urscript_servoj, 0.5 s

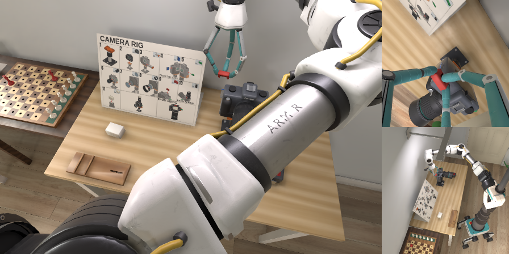R joints 122 72 -125 74 -80 97 -83, 469 -537 286, -17 0 -99, -14 -99 2, 20, tips 0 -24 199, -1 0 192, -21 14 200. Torso joints 398. Base. Camera 10 -284 767, 50 -16 -85, -27 -96 2
servoj([2.1248, 1.2551, -2.1732, 1.2909, -1.3987, 1.6983, -1.4495])
rq_move(226)
set_thumb([0.000, -0.024, 0.199])
set_index([-0.001, 0.000, 0.192])
set_middle([-0.021, 0.014, 0.200])
set_torso([0.398])
set_base([0.000, 0.000, 0.0000])

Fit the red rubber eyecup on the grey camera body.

servoj([2.0357, 1.2098, -2.1965, 0.8895, -1.3172, 1.8418, -1.8795])
rq_move(248)
set_thumb([0.001, -0.006, 0.195])
set_middle([-0.006, -0.009, 0.192])
set_base([0.000, 0.000, 0.0001])
